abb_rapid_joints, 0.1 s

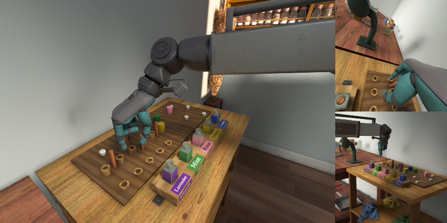R joints -9 84 176 31 -61 -57, 742 209 118, -1 2 -100, 55 83 1, 15, tips 15 24 122, 15 72 123, 7 36 84, -9 32 77, -18 32 69. Torso joints 684. Camera 498 428 367, 47 -75 -46, -85 -52 -2
MoveAbsJ [-9.1,84.1,176.1,31.5,-61.1,-56.9], vmax, fine, tool0;
g_MoveTo 15.0;
Set_thumb [15.3,23.7,122.1];
Set_index [15.4,71.9,122.8];
Set_middle [6.7,35.5,83.7];
Set_ring [-8.6,31.5,77.2];
Set_little [-18.2,31.7,69.4];
Set_torso [684.0];

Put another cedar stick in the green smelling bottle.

MoveAbsJ [-10.2,83.9,207.3,27.2,-56.4,-47.5], vmax, fine, tool0;
g_MoveTo 15.3;
Set_thumb [15.1,23.6,122.2];
Set_index [15.3,71.7,122.6];
Set_middle [6.3,36.0,85.1];
Set_ring [-8.4,31.0,77.6];
Set_little [-18.2,32.7,71.0];
